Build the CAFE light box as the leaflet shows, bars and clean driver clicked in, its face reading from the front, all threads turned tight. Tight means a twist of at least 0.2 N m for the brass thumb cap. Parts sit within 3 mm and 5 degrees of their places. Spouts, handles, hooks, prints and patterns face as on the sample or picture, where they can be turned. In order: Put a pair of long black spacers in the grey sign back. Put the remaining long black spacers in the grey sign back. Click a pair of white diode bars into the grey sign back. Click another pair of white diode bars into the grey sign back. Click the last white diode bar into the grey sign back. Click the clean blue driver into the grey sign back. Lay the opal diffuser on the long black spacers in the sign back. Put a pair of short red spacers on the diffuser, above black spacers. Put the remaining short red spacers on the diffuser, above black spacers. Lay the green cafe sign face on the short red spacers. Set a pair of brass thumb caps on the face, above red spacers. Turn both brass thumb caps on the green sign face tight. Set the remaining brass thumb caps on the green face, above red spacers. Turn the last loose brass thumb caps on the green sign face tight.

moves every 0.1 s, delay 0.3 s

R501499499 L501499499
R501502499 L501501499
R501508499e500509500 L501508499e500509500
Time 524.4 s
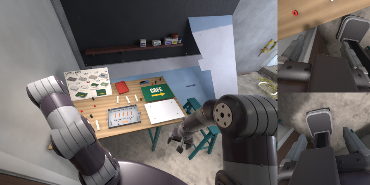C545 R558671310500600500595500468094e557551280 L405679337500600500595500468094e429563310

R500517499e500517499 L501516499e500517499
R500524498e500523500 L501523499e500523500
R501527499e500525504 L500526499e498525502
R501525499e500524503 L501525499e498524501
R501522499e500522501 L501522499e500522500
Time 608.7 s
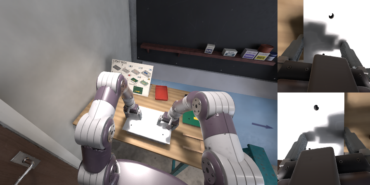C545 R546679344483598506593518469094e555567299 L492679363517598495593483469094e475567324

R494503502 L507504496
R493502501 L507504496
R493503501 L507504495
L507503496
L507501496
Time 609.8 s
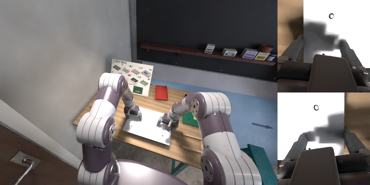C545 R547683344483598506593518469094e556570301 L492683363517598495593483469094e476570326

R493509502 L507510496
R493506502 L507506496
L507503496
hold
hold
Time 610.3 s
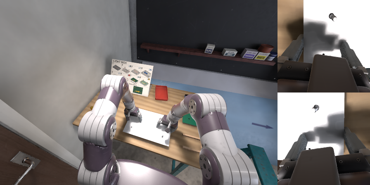C545 R547689344483598506593518469094e556574303 L492688363517598495593483469094e476574328

R497500501 L503500497
R500500500 L499500498
R504500498 L496500499
R507497497 L494498501
R509487497 L493489501
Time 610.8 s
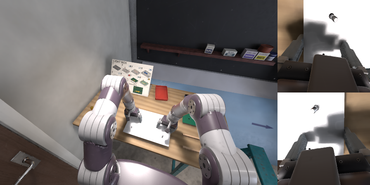C545 R547689344483598506593518469094e556574303 L492689363517598495593482469094e476574329

R513479496 L490481500501501500500
R530482491 L474483501502503503500
R547490487499501499500 L458492501503506505500
R556497486498502498500 L449500503503509507500
R557501486498503497500 L447504504504510509500
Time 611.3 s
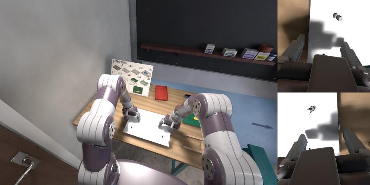C545 R552684343481598507593520469094e561569299 L488684364518598495593481468094e471570326

R558502485498504496500 L446506504504509510500
R558503485498505495500 L449505503503508509500
R558503485498504495500 L459504502502506506500
R558503485498504495500 L471503501501503504500
R558502485498504495500 L485502500
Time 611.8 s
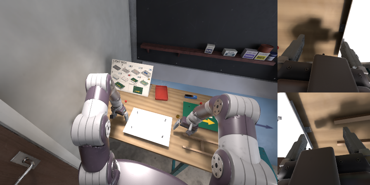C545 R581683336485599505592516464094e577569295 L461685366505600499589496454094e460570327

R559503485498505495500
R559503485498505495500 L499499499
R559503485498504495500
R558502485498504495500
R558502485499504495500
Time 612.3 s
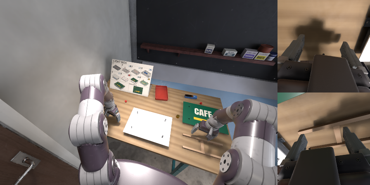C545 R611685328492600502590508457094e592573291 L451687366500600500587500450094e456571327

R557503485499503496500
R555503486499502497500
R545502489
R533501492500501498500
R517500495
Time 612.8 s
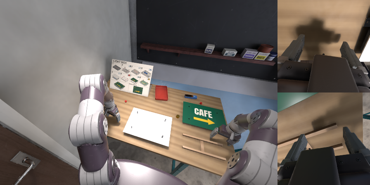C545 R641686321498600500587502451094e606582286 L450686366500600501587500450094e456571327

hold
hold
R500499500
hold
hold
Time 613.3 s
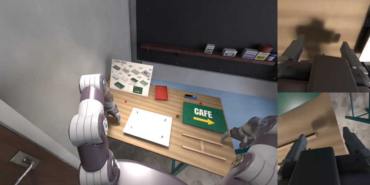C545 R652687318499600500587501450094e610585284 L450686366500600501587500450094e456571327

hold
L500499499
R500499499
hold
L500500499
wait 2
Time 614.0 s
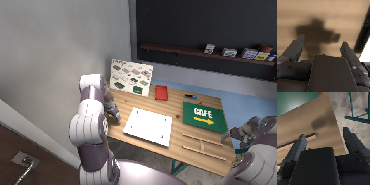C545 R653687318500600500587500450094e610585284 L451686366500600500587500450094e456571327

B503500501
B511501504
L500499500 B522501510
B533502515
B544503519
B552504522
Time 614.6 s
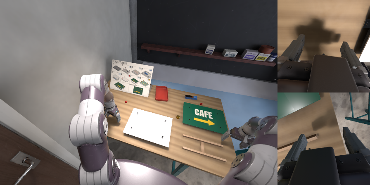C545 R653686319500600501587500450094e611586287 L451686368500600501587501450094e457572330

B558504525
B562504527
B563504528
B561505527
B558504525
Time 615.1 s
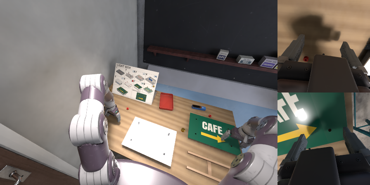C545 R653687318500600500587500450094e610586285 L451686367500600501587500450094e456571328

B552504523
B544503519
B533502515
B523501510
B511501505
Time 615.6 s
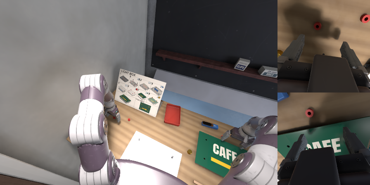C545 R652687317500600500587500450094e610585283 L451687365500600500587500450094e456571326

hold
hold
hold
hold
hold
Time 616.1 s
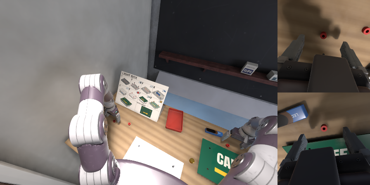C545 R653686318500600500587500450094e610585284 L451686366500600501587500450094e456571327

hold
hold
hold
hold
hold
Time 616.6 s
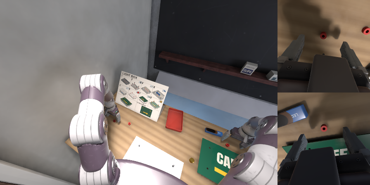C545 R653687318500600500587500450094e610585284 L451686366500600500587500450094e456571327

R500509500500500500460 L500509500500500500460
R501518500500500500460 L500518501500500500460
R500520500500500500461 L500520500500500500460
R500515500 L499516500500500500480
R499513499 L499513499
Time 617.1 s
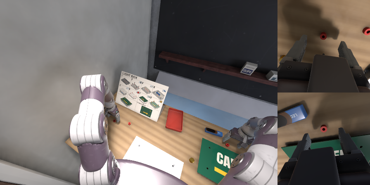C545 R653691318499600500587500450054e611589285 L451690367500600500587500450055e456574329

R499511499 L499512499
R499508499 L500508499
R500504500 L500505499
hold
hold
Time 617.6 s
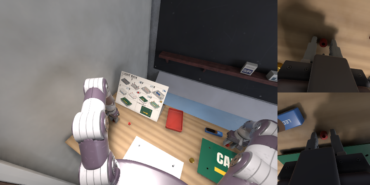C545 R653698318500600500587500450034e613594286 L451698367500600500587500450035e456580332

R499499499
hold
R499499499500500500480 L499499499501500500480
hold
hold
L500499499500500500492
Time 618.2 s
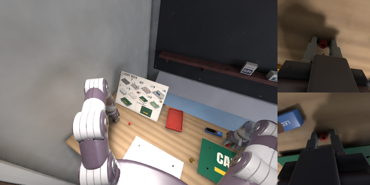C545 R653698318500600500587500450022e613594286 L451698367500600501587501450029e456580332

R499498499 L500498499
R498489498500500500494 L503489498
R495480495 L508480496
R486474484500501500500 L522478490
R476475473500503500500 L538482483499501499500
R469479467500505500500 L547486480
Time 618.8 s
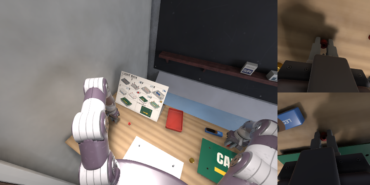C545 R652694317500600500587500450018e612590285 L452694366500600501587501450019e457576330

R466483465500506501500 L550490479500502499500
R465484464499506501500 L550493479500503500500
R465485464499506501500 L550493479500503499500
R465485464499507501500 L550493479499503499500
R465485464500507501500 L550494478499503499500
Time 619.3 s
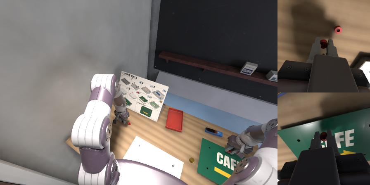C545 R637684302501600501582500443018e603571277 L476687357499600501585501448019e472568324

R465485464500506501500 L550493479500503499500
R467487465499504501500 L550493479500503499500
R474489472499503500500 L551493479499503499500
R481492481 L551493479499503499500
R490496490 L550493479499503499500
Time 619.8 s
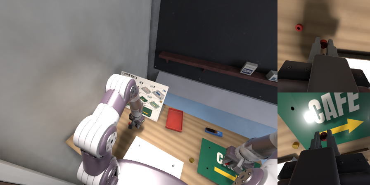C545 R619677284500600501576500435018e593558266 L502684346499600501582501443019e488565316

R496498496 L550494479500503498500
L551494479500504498500
L551493479499504499500
L550493479499503499500
L550493479500503499500
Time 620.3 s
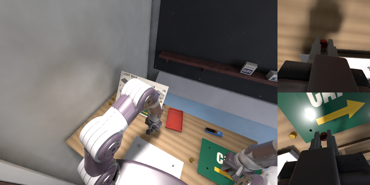C545 R615675279500600500575500434018e589555263 L529681336500600501579501439019e502565307

L550493479500503499500
L550493478
L550493479499502499500
L548493480
L539495484
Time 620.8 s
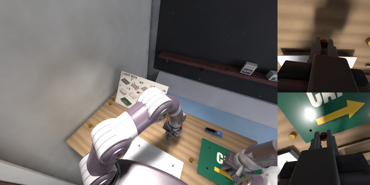C545 R615675279500600500575500434018e589555263 L555677325500600501576501435019e515569300

L528496488
L514498493
hold
hold
L499499500
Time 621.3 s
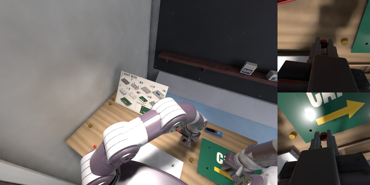C545 R614675279500600500575500434018e589555263 L572675318500600500575500434019e523574295

hold
B497506504
B491517510
R496498499500500500500 B484530517
B478541523
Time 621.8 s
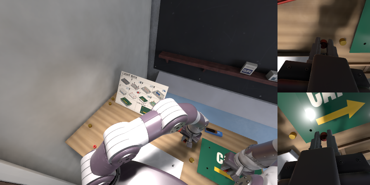C545 R614675279500600500575500434018e588555263 L572675318500600500575500434019e522574295

B474549528
B471554531
B470556532
B470555531
B473551529
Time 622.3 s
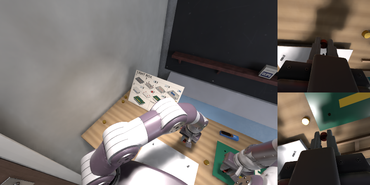C545 R614675279500600500575500434018e589554263 L572675317501600500575499434019e523574295

B477543525
B482534520
B488523513
B494511506
hold
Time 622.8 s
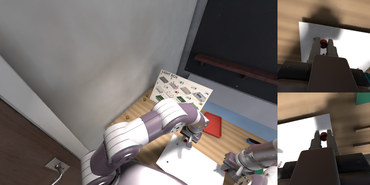C545 R615675279500600500575500434018e591555263 L574675318501600500575499434019e525574295

hold
hold
hold
hold
hold
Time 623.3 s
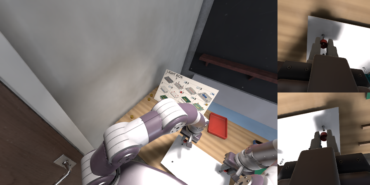C545 R614675279499600500575501434018e588555263 L572675318500600500575500434019e522574295

hold
hold
hold
hold
hold
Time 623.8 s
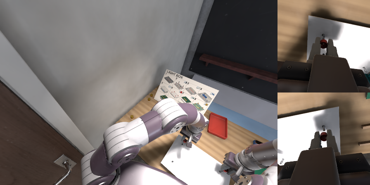C545 R614675279500600500575500434018e589555263 L573675318500600500575500434019e523574295

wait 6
R498499499 L498499500
hold
L498499499
hold
hold
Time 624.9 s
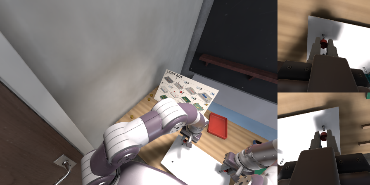C545 R614675279500600500575500434018e589555263 L573675318500600500575500434019e523574296

R499507500 L498504498
R500515501 L498508497
R500513501 L499510498
R500507500 L499508499
R499503499 L499505499
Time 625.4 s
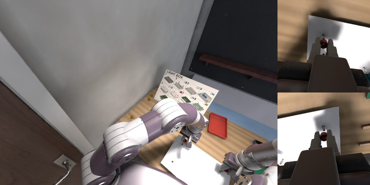C545 R614677279499600500575500434018e591557265 L572676317500600500575500434019e523575296

R498502499 L498503499
R498503499 L499503500
R499504499 L499503500
L499503500
R499500500 L498504499
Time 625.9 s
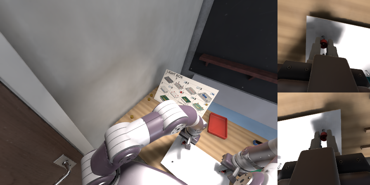C545 R614681280500600500575500434018e593559266 L572680317500600500575500434019e524577296

hold
hold
hold
R499506500 L499507500
R499513500 L499513500
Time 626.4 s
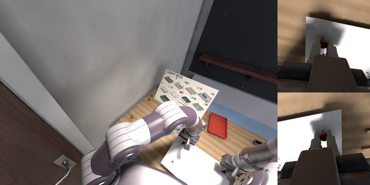C545 R614682280500600500575500434018e593560266 L572682317500600500575500434019e525578296

R499513500 L499513500
R499508499 L499509500
R498503499 L499503499
L499500499
hold
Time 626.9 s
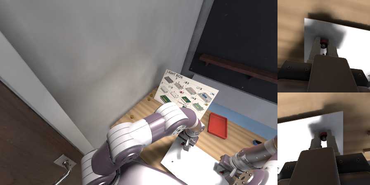C545 R614687280500600500575500434018e596563268 L572687317500600500575500434019e526581297

hold
R499500500500500500514 L499500500500500500513
hold
hold
hold
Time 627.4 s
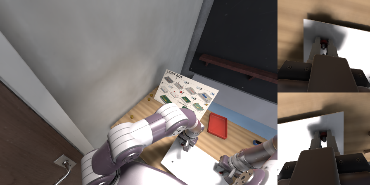C545 R614687280500600500575500434019e596564268 L572687317500600500575500434022e526582297

R499497499 L499497499
R499487499 L499487499
R498476502 L496477500
R490474514 L483474503
R481479528 L467480506
R474489538 L455490510
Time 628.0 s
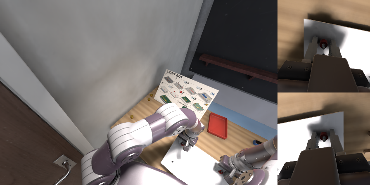C545 R614684280500600500575500434032e593560266 L572684317500600500575500434032e524578296

R472498544 L450499512
R471503546 L448504512
R471504546 L448506511
R471504545 L447506511
R470505545 L447506511
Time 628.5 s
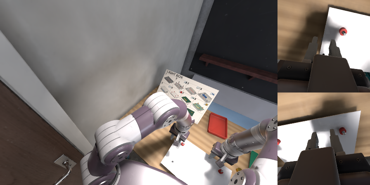C545 R604678297500600500575500434032e583558276 L553678322501600500575499434032e513567299

R470505546 L447506511
R470505545 L447506511
R471505545 L448506511
R471505546 L448507511
R471504546 L449509511
